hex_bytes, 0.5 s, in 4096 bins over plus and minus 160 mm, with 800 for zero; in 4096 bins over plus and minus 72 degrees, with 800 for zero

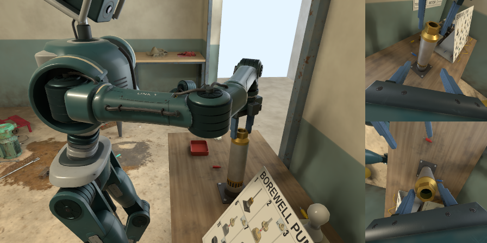R 196 372 691, -1 100 0, 83 1 56, 58. L 120 411 788, 49 55 -68, -81 0 -59, 75. Base. Camera 633, 0 44 90, 100 -1 0

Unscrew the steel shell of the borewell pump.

7FC8038078048007FFFFF800800800800800800517800800800
